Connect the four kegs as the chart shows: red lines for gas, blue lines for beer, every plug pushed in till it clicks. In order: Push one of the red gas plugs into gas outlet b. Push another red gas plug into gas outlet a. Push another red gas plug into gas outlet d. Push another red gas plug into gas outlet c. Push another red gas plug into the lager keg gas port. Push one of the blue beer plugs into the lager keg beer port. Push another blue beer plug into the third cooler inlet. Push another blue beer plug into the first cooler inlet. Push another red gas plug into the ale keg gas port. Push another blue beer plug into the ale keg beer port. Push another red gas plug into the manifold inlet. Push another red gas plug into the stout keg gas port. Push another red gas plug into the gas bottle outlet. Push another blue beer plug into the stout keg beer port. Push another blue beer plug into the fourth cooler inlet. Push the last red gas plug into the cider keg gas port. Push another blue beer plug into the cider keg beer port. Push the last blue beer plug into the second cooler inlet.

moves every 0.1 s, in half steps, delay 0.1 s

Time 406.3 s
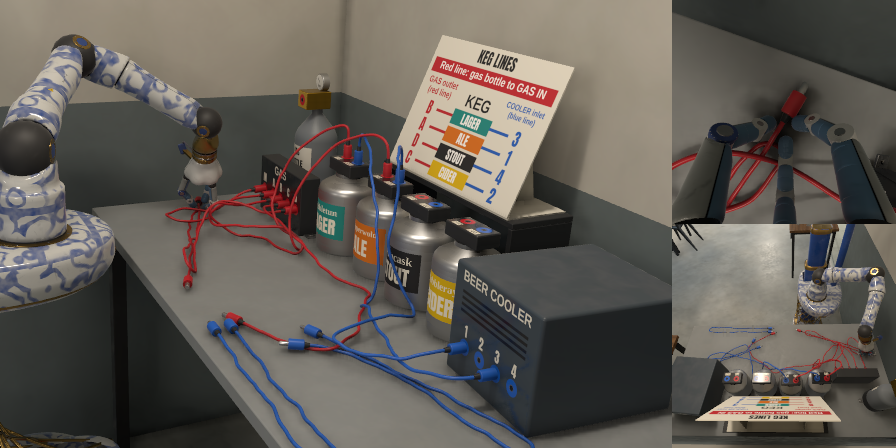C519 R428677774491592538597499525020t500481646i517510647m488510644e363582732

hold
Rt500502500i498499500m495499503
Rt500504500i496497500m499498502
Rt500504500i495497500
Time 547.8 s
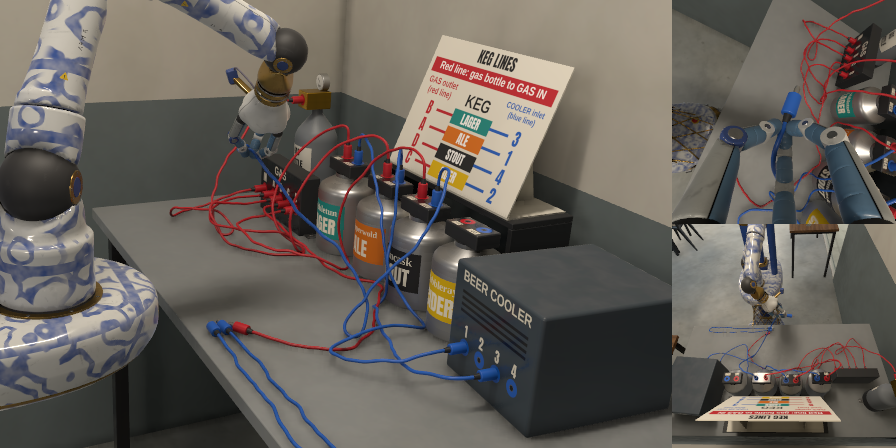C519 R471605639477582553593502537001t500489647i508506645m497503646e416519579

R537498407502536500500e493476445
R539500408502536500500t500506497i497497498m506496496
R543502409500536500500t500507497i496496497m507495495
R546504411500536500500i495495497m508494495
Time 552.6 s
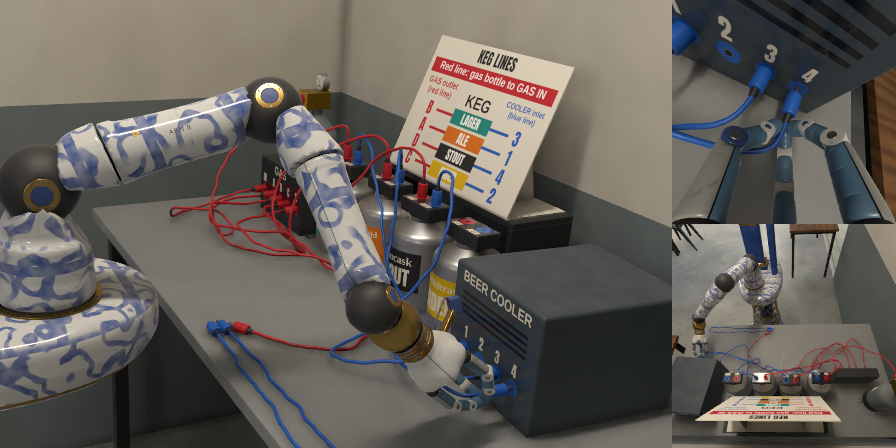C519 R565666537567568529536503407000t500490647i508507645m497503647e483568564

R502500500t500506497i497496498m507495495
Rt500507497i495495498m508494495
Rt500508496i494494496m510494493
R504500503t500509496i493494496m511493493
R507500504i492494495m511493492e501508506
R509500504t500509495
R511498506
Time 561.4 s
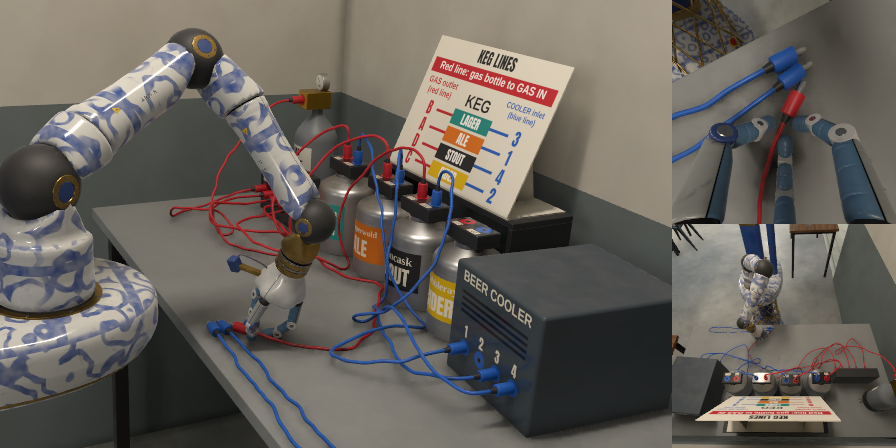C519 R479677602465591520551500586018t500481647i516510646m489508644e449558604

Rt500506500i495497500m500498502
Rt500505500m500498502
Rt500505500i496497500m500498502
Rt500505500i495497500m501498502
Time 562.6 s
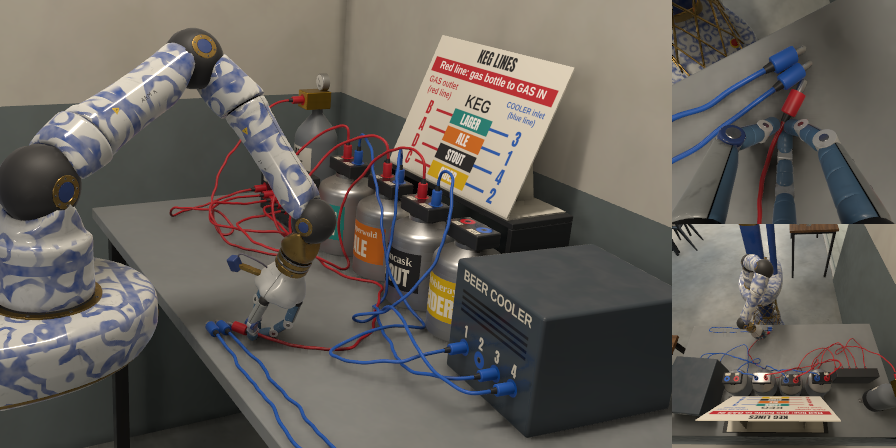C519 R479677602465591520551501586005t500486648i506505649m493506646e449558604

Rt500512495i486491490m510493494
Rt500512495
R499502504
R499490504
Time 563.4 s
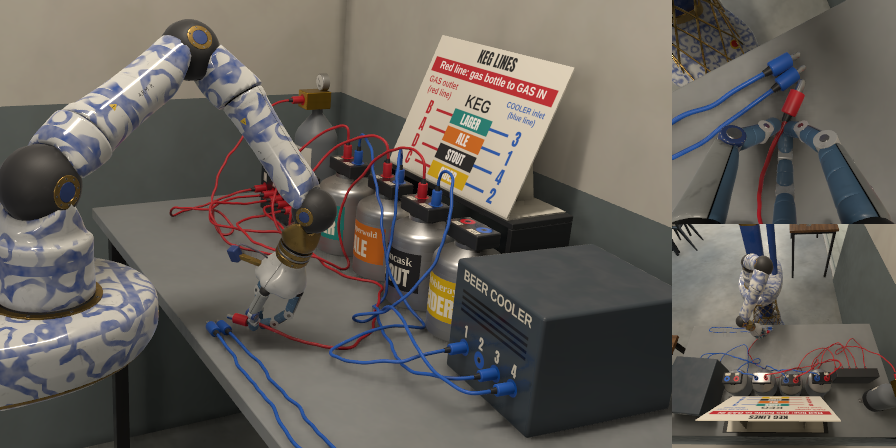C519 R479672602465591520551500586003t500487647i504505647m494506646e447553603

R509444494t500509496i491492494m506494496
R507464495t500510495i490491492m508493495
R505482497t500509496i491492494m507494496
Rt500506497i494494496m503496498
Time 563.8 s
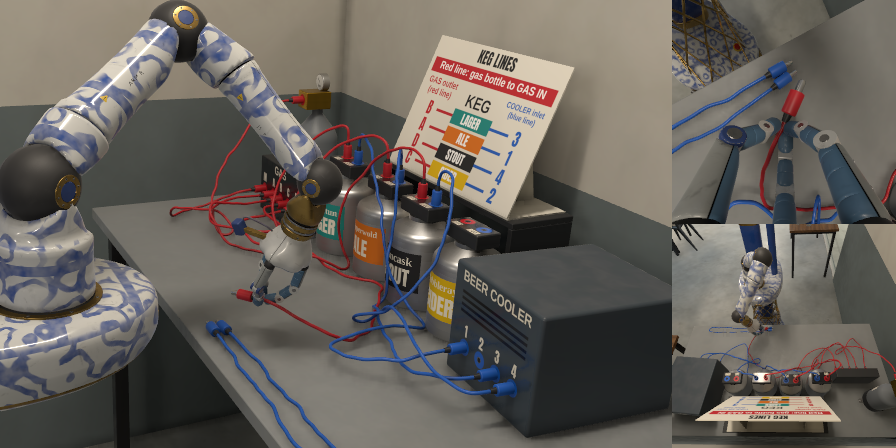C519 R481659601465591520551500586003t500487647i505505648m493506646e443547600

hold
hold
hold
hold
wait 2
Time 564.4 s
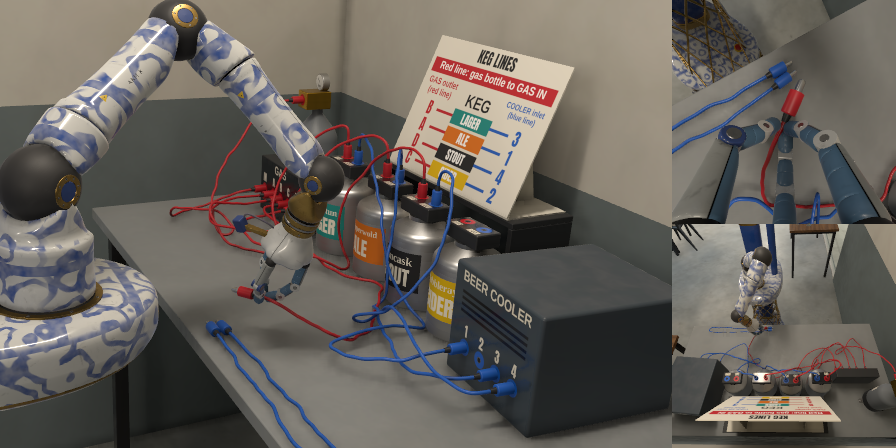C519 R481658601465591520551500586004t500487647i505505648m493506646e443546600

hold
hold
hold
hold
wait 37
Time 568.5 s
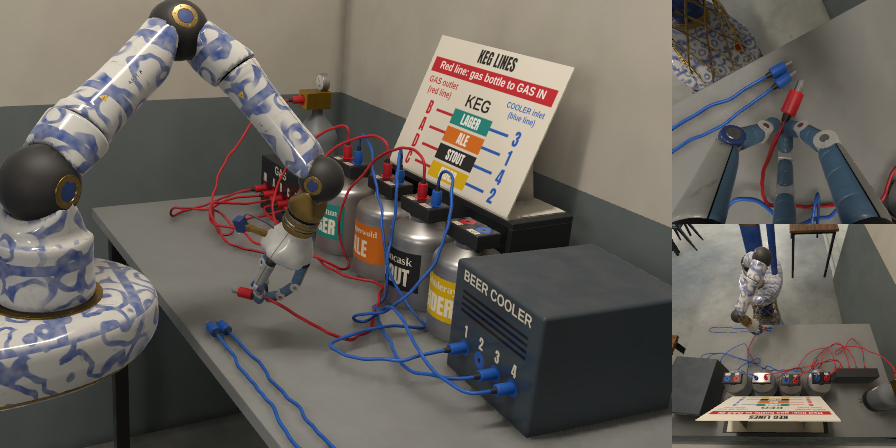C519 R481658601465591520551500586004t500487647i505505648m493506646e443546600

hold
hold
hold
hold
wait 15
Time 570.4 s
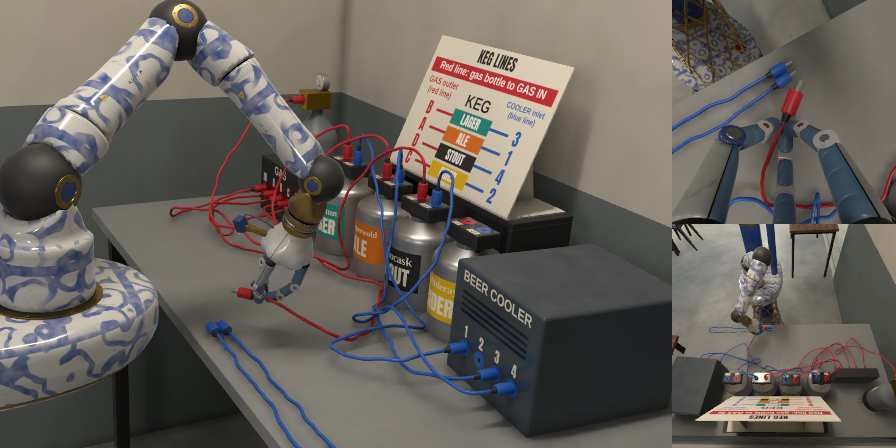C519 R481658601465591520551500586004t500487647i505505648m493506646e443546600

hold
hold
hold
hold
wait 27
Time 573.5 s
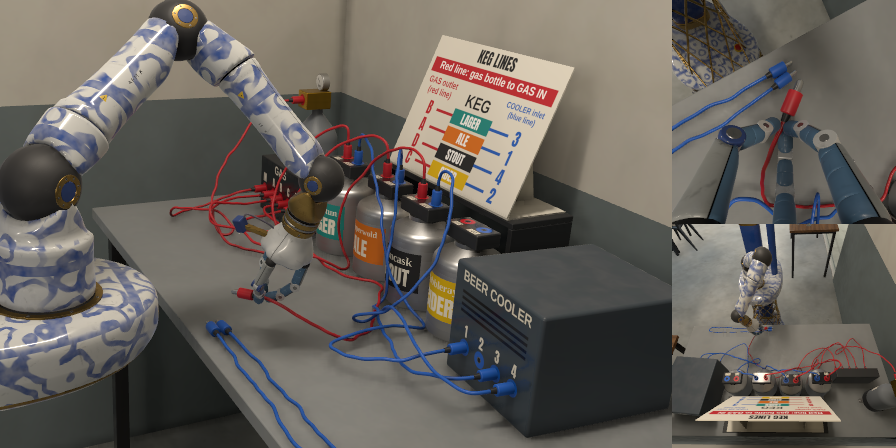C519 R481658601465591520551500586004t500487647i505505648m493506646e443546600

hold
hold
hold
hold
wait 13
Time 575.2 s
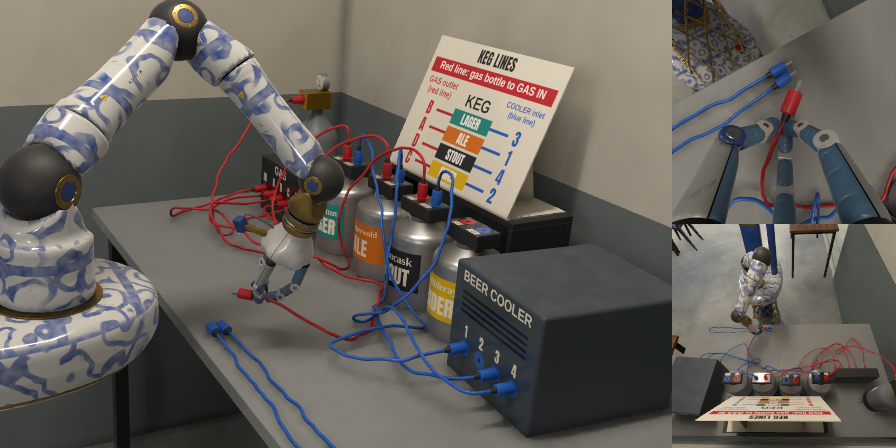C519 R481658601465591520551500586004t500487647i505505648m493506646e443546600

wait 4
R493494507500498500500
R484486517500494502500
R471472531501490504500
R461460543503486507500
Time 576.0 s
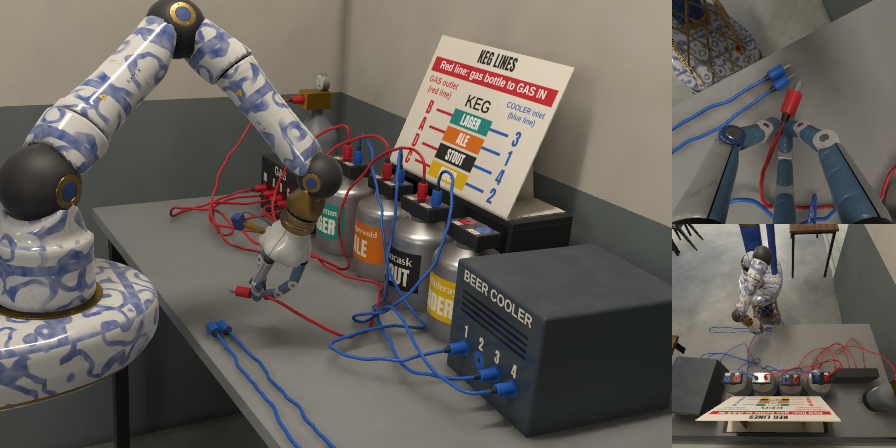C519 R479657603464591520549501587004t500487647i505505648m493506646e442545600

R457448552504480509500e461476500
R460438555504476511500e463478501
R468432557504474511500m504496497e474484499
R476428556504472513500t500508497i492493495m506495497
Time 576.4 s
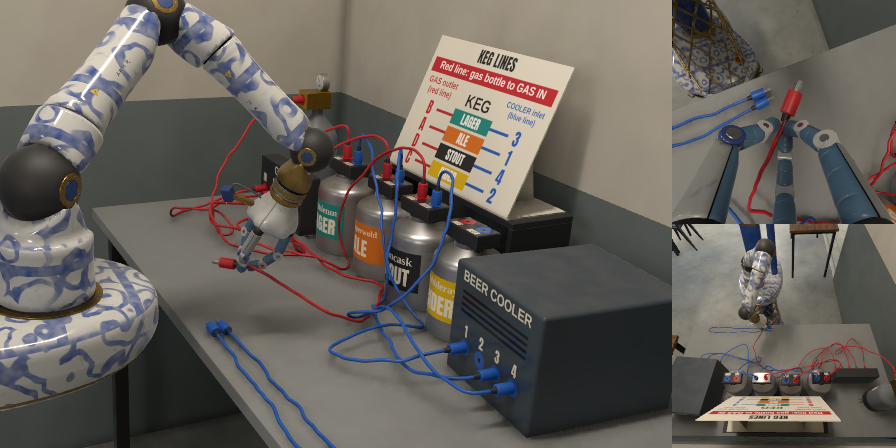C519 R471646613457589516537501593004t500487647i505505648m493506646e434540600

R485424556503470515500t500509496i491493494m507494496
R492420551503468517500t500510495i490492493m508494495
R502414539502468513500t500511495i489492492m509493494
R511412525500470508500i488491492m510493494e511502498
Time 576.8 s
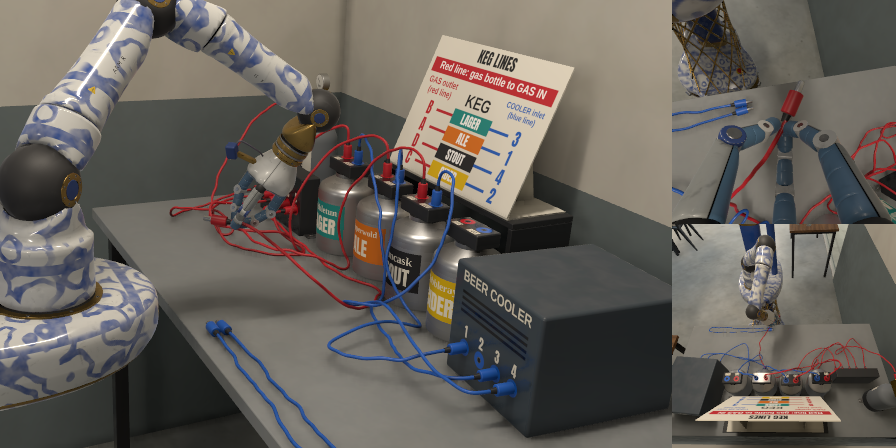C519 R467630624446584507516502599003t500487648i505505647m493505646e432538599

R524412505501474504500t500512495e513502495
R535420489502476502500e520500490
R539432477502482502500
R536446475500486502500
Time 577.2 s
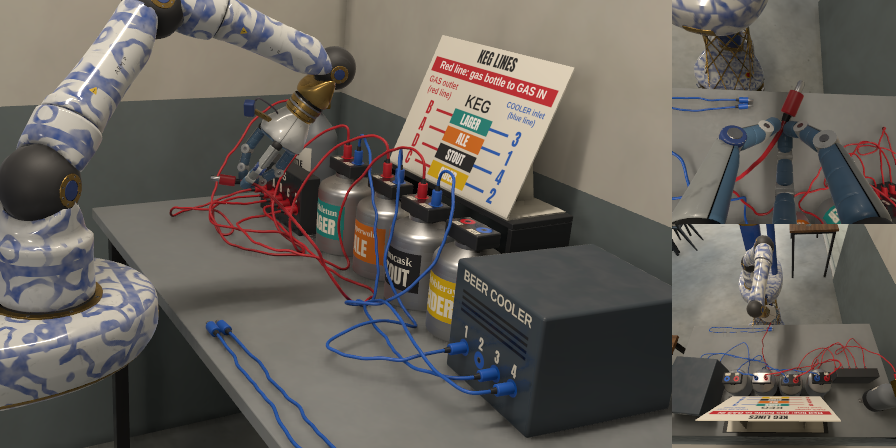C519 R471612626443582496496502600003t500487648i504505647m493506646e435538597

R527466479500492502500
R517480487500494500500
R507490493
hold
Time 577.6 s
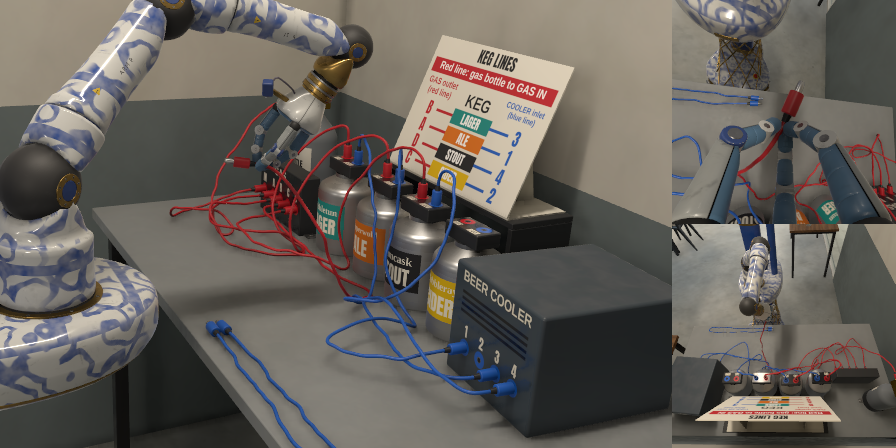C519 R477604622443582492489502599003t500487648i504505647m493506646e439538595

hold
hold
R508498489
R519496477500498500500
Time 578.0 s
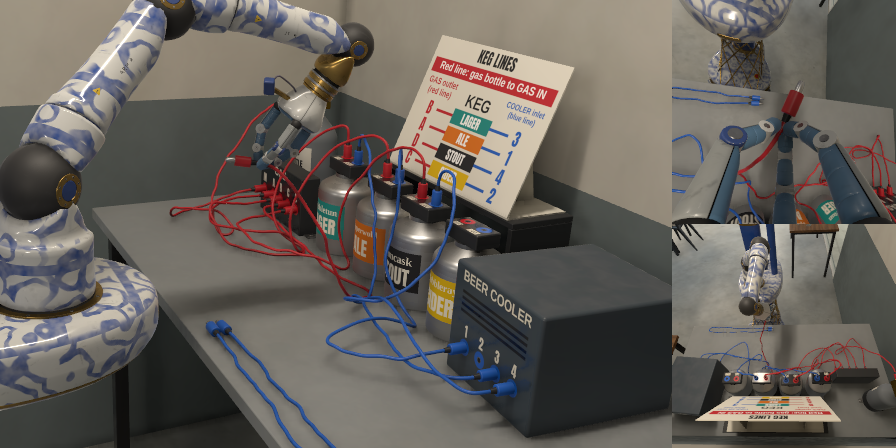C519 R477604621443582492488502599003t500487648i504505647m493506646e439538595

R537490460501494496500
R551486447502492490500
R568482438503494486500e522498480
R578480436504494480500e524500480
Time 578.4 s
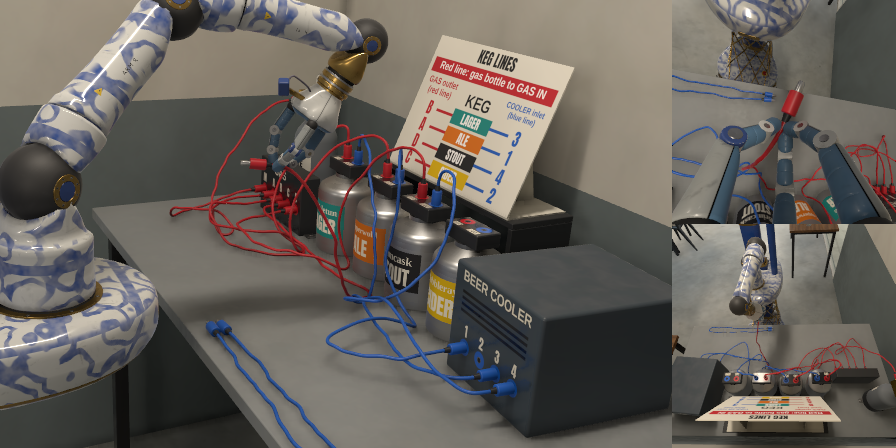C519 R486601612447584491484501599003t500487648i504505647m493506646e442538592

R583480441505496475500m509493494e519496477
R584478448506498469500m510492493
R588478457508500463500
R594478468509500455500
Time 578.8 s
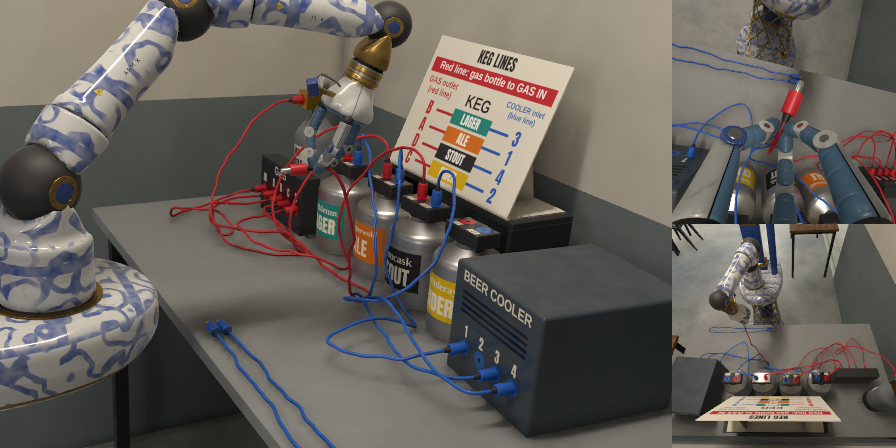C519 R502598602460592493482500598003t500487648i504505647m493506646e447537588

R595480486511500447500
R591480502512502441500
R586480517515502438500e455470499
R584480529515500436500e448472504
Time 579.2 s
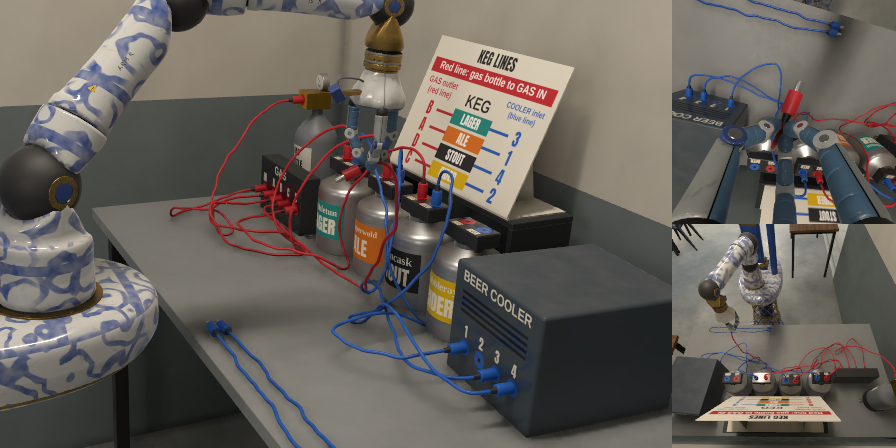C519 R525594599500600501483499598003t500487648i504505647m493506646e446533584

R580484537515500434500e448476506
R579488542515502434500
R578492550515502434500
R578500557515502436500
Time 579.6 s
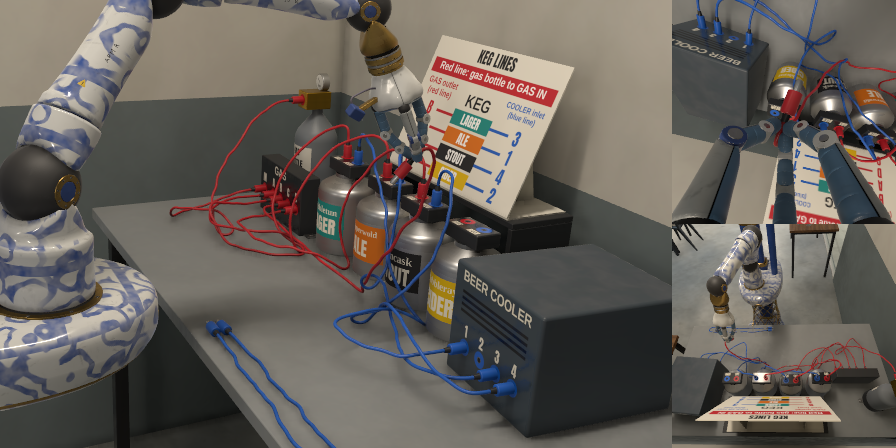C519 R543591607543590511481497598003t500487648i504505647m494506646e437529585

R576512560515502438500
R575526564514502440500
R567542561513502444500t500512494
R559554551512502451500
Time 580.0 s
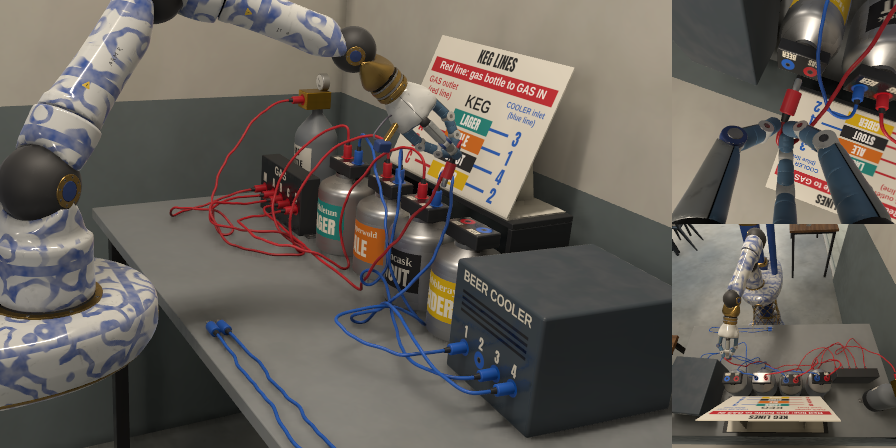C519 R560594619575563519480496598003t500487648i504504647m494507646e436531589

R536560532506502469500
R513560515503502484500
R501546506
R500532502502500498500
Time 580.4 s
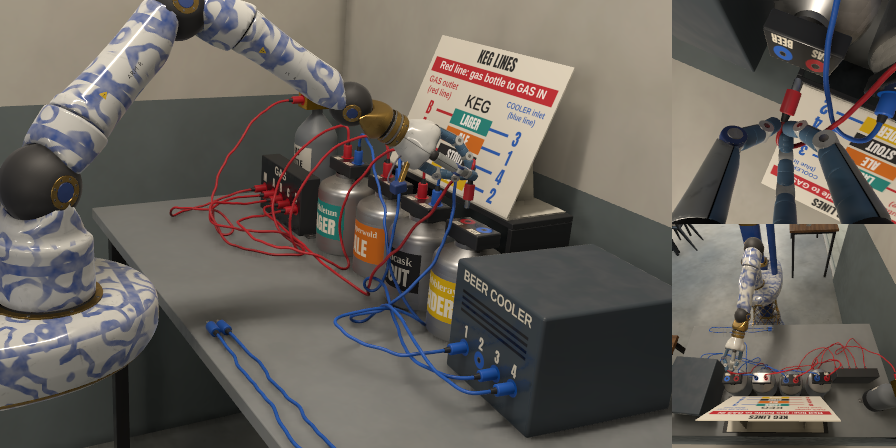C519 R567606625586547519480496598003t500487648i504504647m494507646e444537590

Rt500509495i491493494m507493495
R500504500t500507497i494495496m504495497
hold
hold
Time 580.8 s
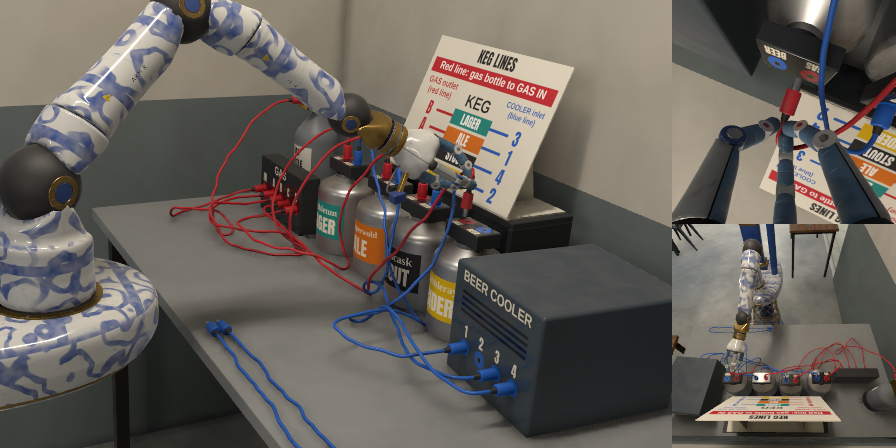C519 R567609625586547520480495598003t500487648i505504647m493507646e447538590

hold
R501502504505500497500
R503506507509500494500
R506508509514500491500e530500471
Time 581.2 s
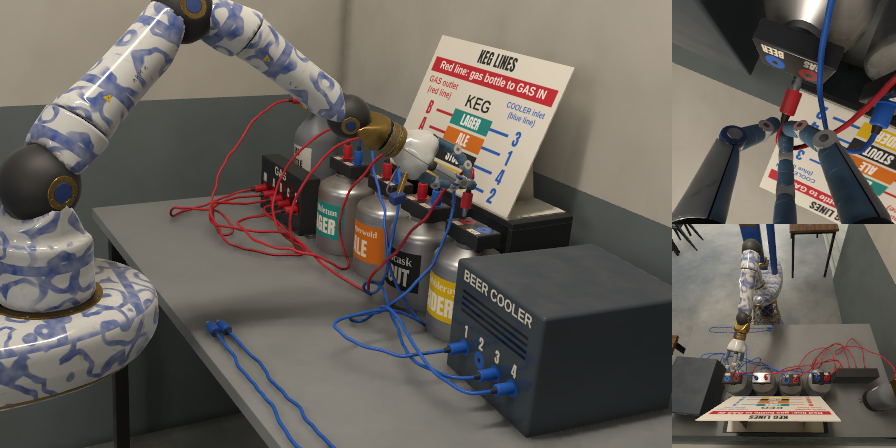C519 R567609626587545521480494598003t500487648i505504647m493507646e447538589

R506508511516500489500e534504472
R504508509512500490500e524506482
R503508507507498495500
hold
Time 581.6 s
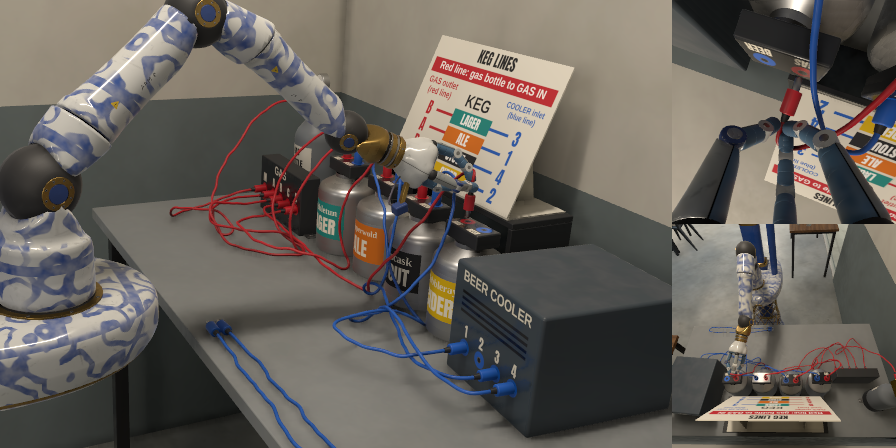C519 R568611628589538524479486597003t500487648i505504647m493507647e453539585

hold
hold
R500502502501500496500
R500508502502500492500
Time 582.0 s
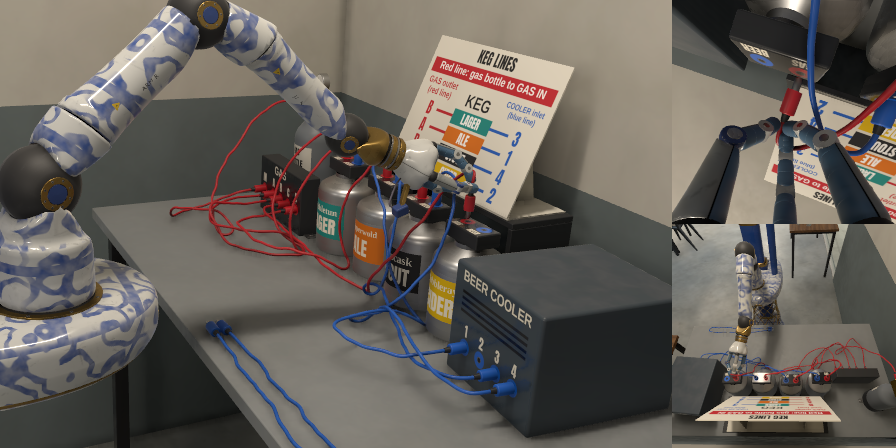C519 R569611628589537525479485597004t500487648i505504647m493507647e454539584

R500512502502500492500
R500514500
R500512500
R500510500
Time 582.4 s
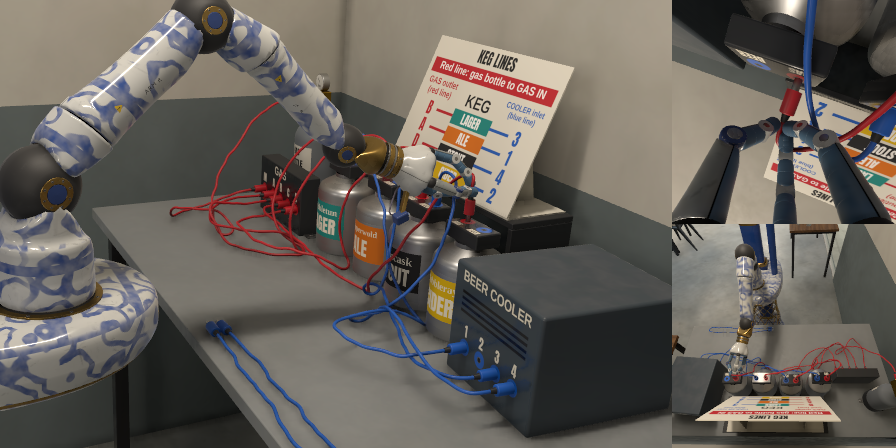C519 R569614628591533526478486596004t500487648i505504647m493507647e455541584

hold
R500504500i493494496m505494497
Rt500509496i492494495m506494496
Ri491493494m507493495
Rt500511495i489492493m509492494
R500506500t500512494i488492492m510491493
R500508498i487491492
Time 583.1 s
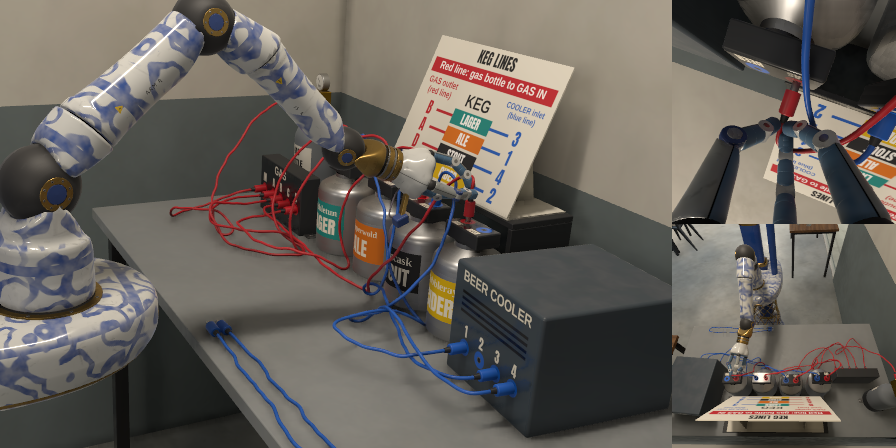C519 R569614628591532526478485596003t500487648i505504647m493507647e456541585

R500510498
R500512498
R500514500
R500512500
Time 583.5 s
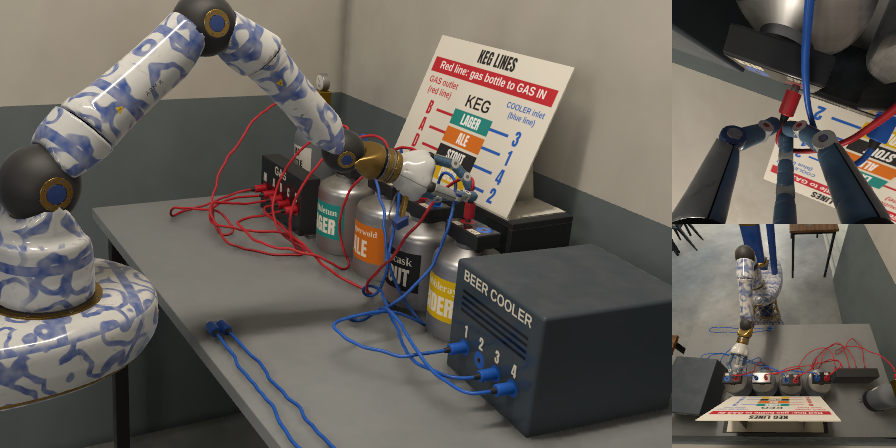C519 R569616628591532526478485596003t500487648i504504647m494507646e456542585

R498514500
R500516500
R500518500t500511495i489492493m508492495
R502520500t500509496i492494495m506494496
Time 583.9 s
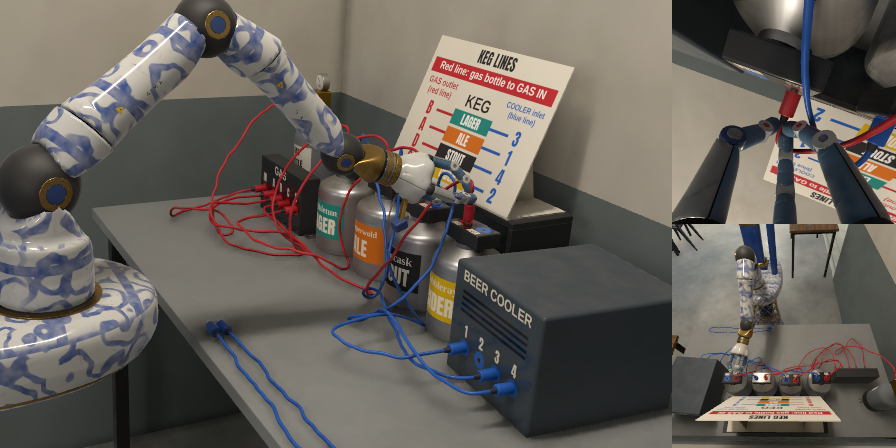C519 R568616628591532526478485596003t500487648i504504647m494507646e456542585

R502520500
R502522500
R500524500
R500524500
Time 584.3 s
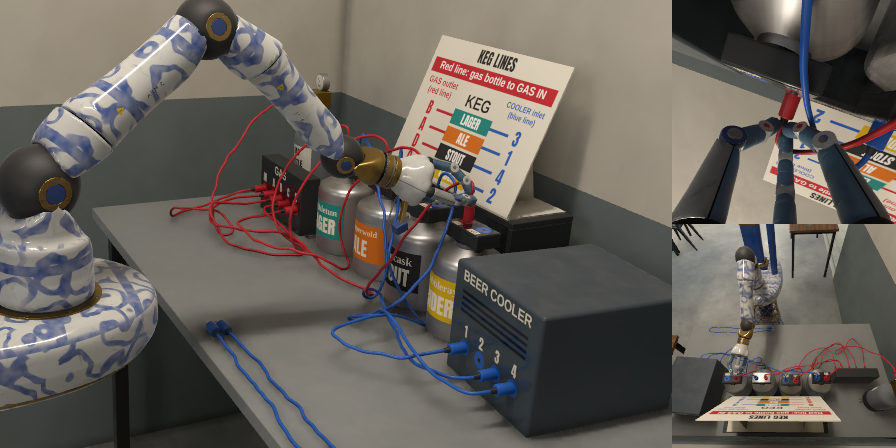C519 R569617628591531526478485596004t500487648i503505647m492507647e457543585

R502520500
R502520500
R502522500
R502522500
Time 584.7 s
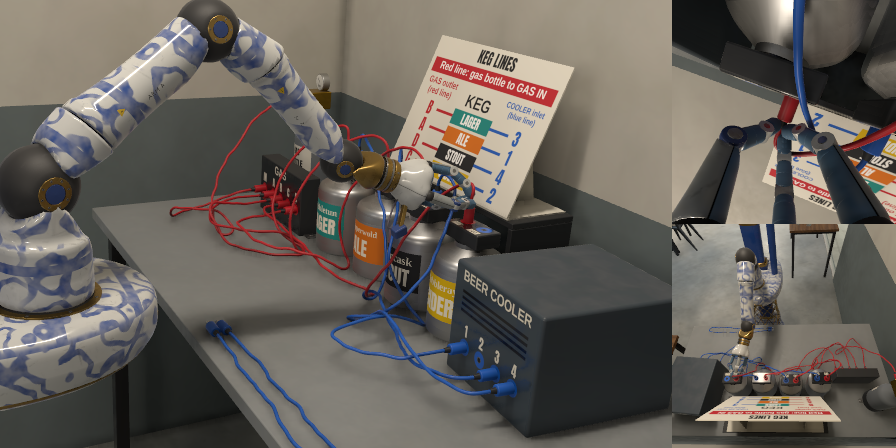C519 R568619628591531526478485596004t500488647i500505646m489507648e457544586

hold
R504518501
hold
hold
R504510501
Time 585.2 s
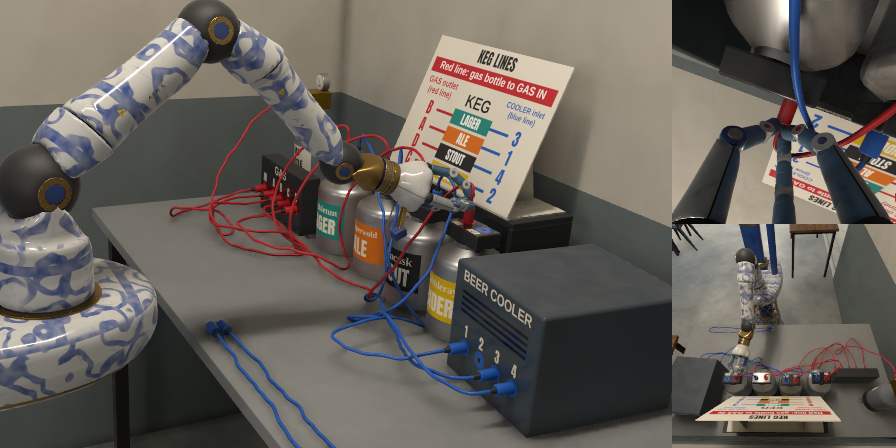C519 R568620628591531526478485596005t500488647i500505646m488507648e458544586

R504504501
R504498501
R504492501
R504492501500502502500
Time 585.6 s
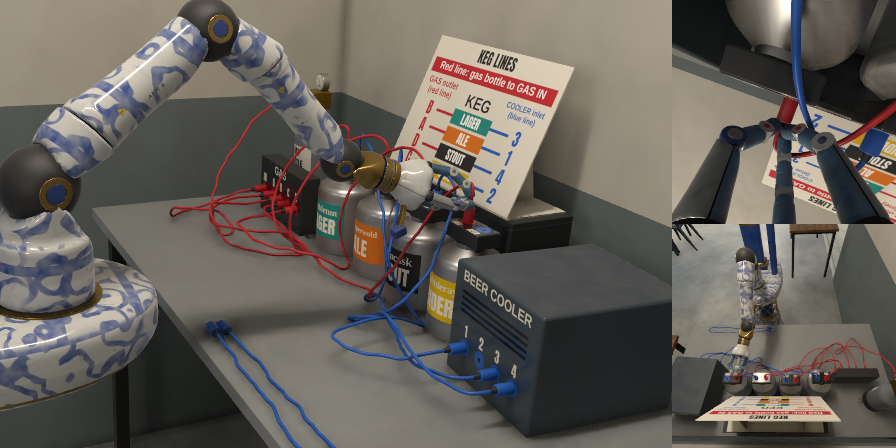C519 R568619628591532526478486596004t500488647i500505646m489507648e457544586

hold
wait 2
Rt500506497i497494496m508494495
Rt500501498i504499499m503498497
Rt500495499i512503500m496501498
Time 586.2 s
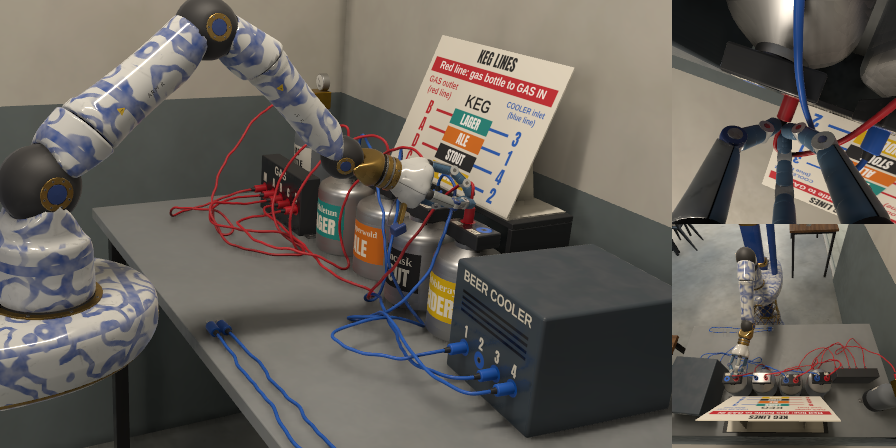C519 R568619628591533525479486597004t500488647i502504646m490507648e456543586

Rt500494499i514505500m494503499
Rt500494500i514506501m492502500
Ri512505501m491502501
Ri510504502m491502502
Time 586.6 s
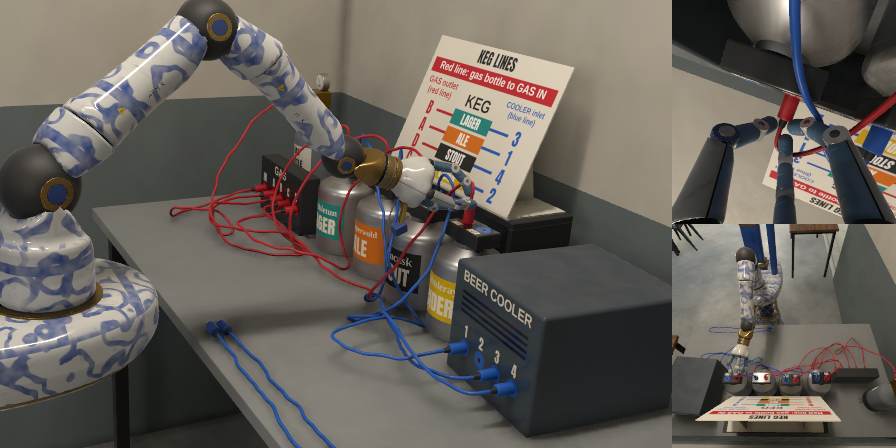C519 R569619628591533525479486597015t500482646i512508645m489508645e457543586

R500500500i509502501m490502502
R492496498i507501502m490502503
R483488494t500501500m490502503
R461474490i504500502m491502503
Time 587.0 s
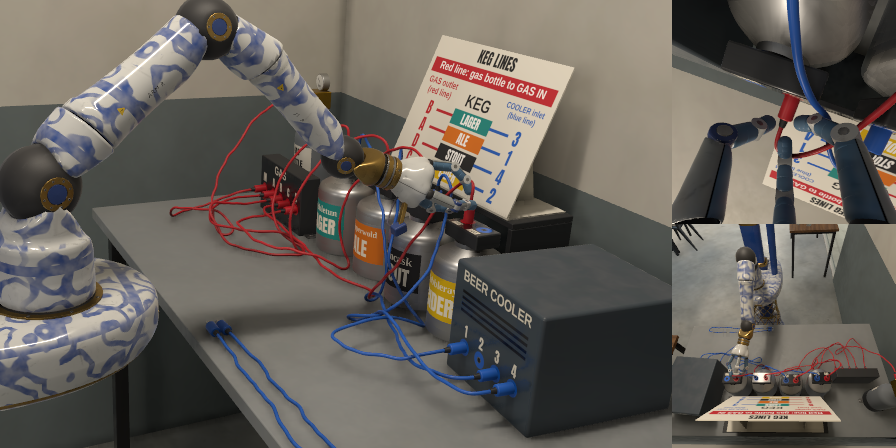C519 R568618628591533525479485597023t500480647i518511646m486509645e456543586

R434458483i501500501m493502502
R413448474503500505500i498499500m493502502
R398456469509500514500i495499499m503499500
R391474464517502528500i495499499m505499499
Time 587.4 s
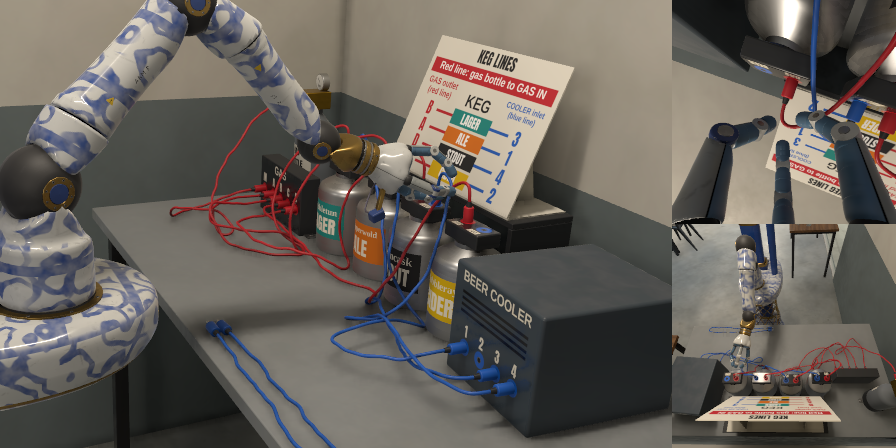C519 R555611625591534526479484596029t500481646i522511648m477511648e447532581

R385498463523502539500m505499499
R385516463529506551500m503499499
R389526463530508561500
R389528465529512567500
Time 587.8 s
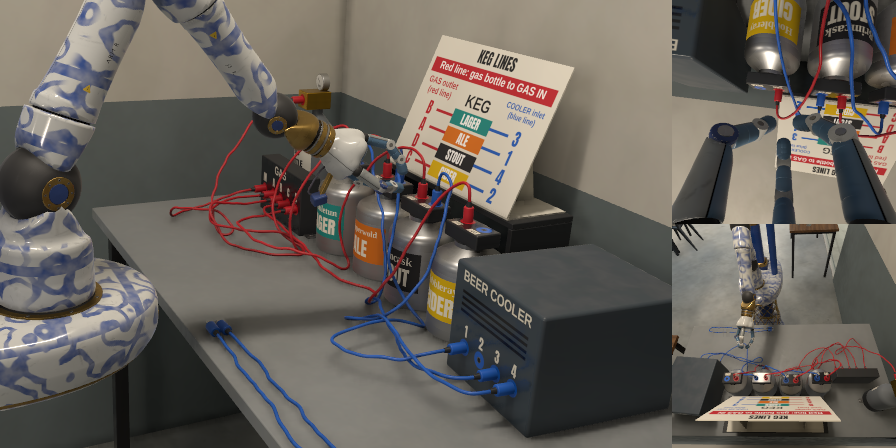C519 R532609617580551531487465593023t500481646i517510647m482510647e433519567

R390526468527516571500
R393526472524520572500
R395528475522522574500
R399536476518526573500
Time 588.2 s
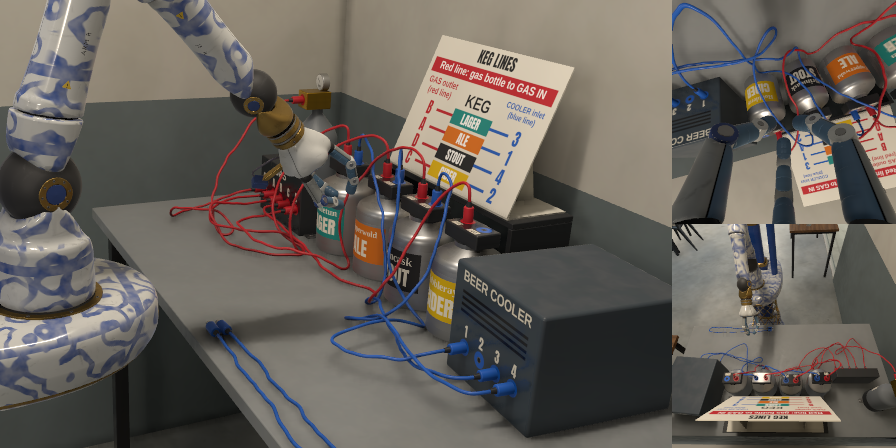C519 R508615610553577536520448583023t500481646i517510647m483509647e423513555

R401546474512528574500
R407560475506528573500
R415576479500528571500
R424592481497526567500
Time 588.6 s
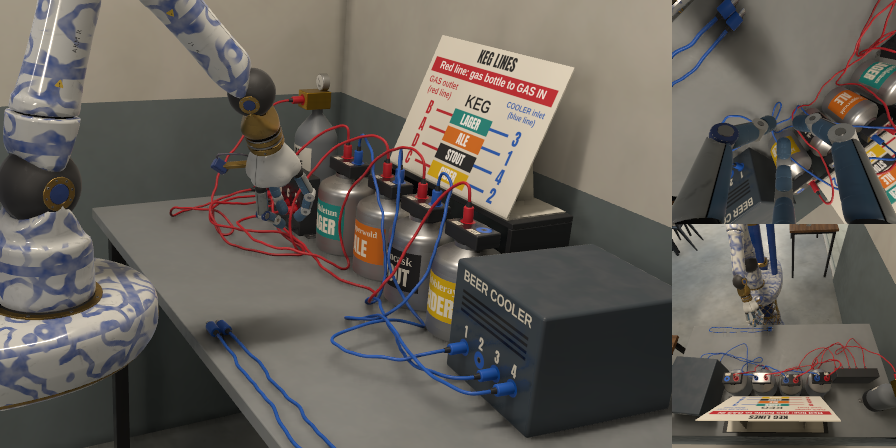C519 R486625605518591537559460570023t500481646i517510647m483509647e422512554

R436602483494524558500
R450602486492520547500
R467592491494514531500e574548558
R481572494496508518500
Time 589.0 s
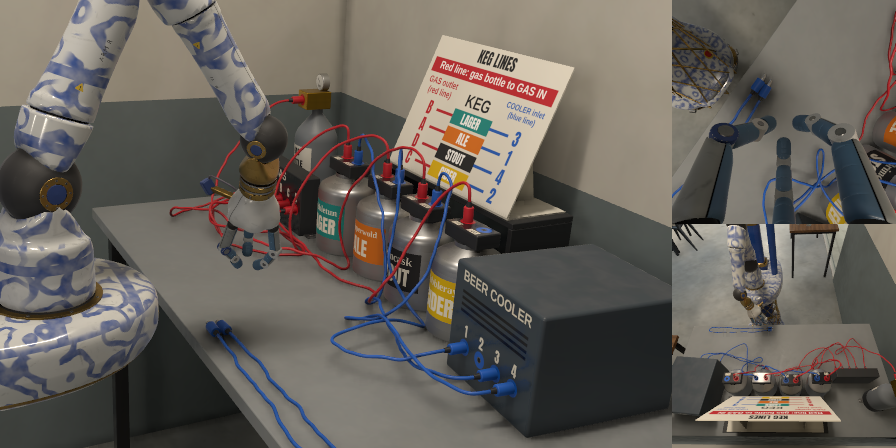C519 R472645602486593533581492558023t500481646i517510647m483509647e437519565

R491548496
R498526498
R500510498500500500500
hold
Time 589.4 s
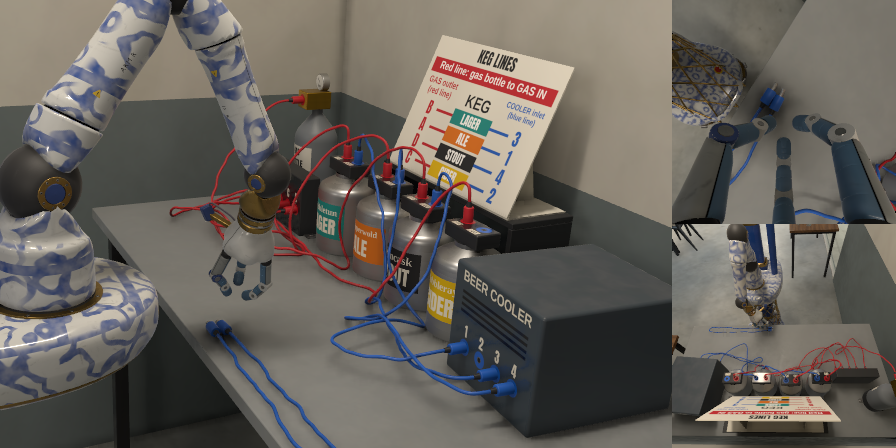C519 R469656601479592532584499555023t500481646i517510647m483509647e446526571

hold
hold
R500512500
R498528498
R499548496502500502500
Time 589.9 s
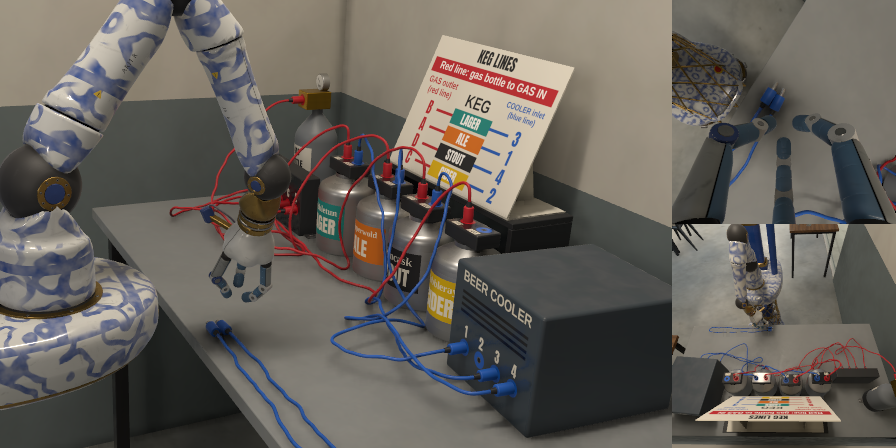C519 R469657601479592532584499555023t500481646i517510647m483509647e446526572

R500560492
R499562494502498502500
R498552498502498500500
R500540500
